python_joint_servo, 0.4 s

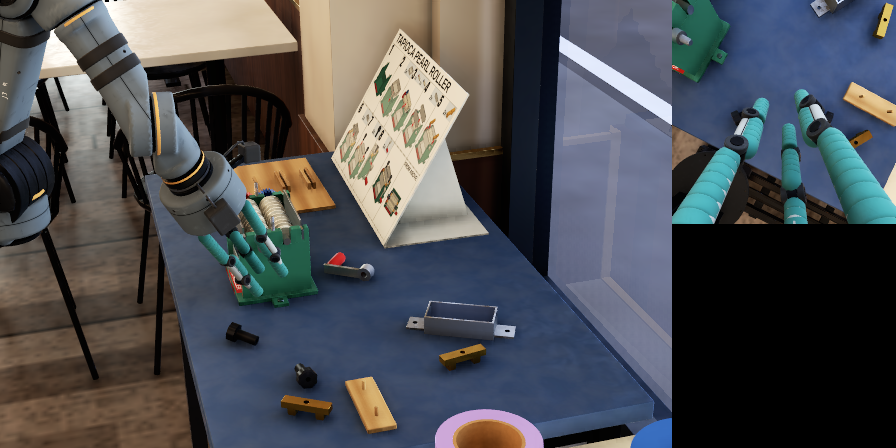R joints 25 8 9 139 52 32 15, 531 -142 144, 45 18 -87, 86 -36 37, 35. Torso joints 724. Base. Camera 317 -1519 880, 21 88 -43, 97 -24 -4
arm.servo_j([0.442, 0.139, 0.155, 2.421, 0.903, 0.558, 0.253])
arm.gripper.move(0.035)
torso.move(0.724)
base.move(0.000, 0.000, 0.000)

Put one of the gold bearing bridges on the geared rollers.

arm.servo_j([0.144, 0.678, 0.275, 2.503, 1.769, 0.414, -0.722])
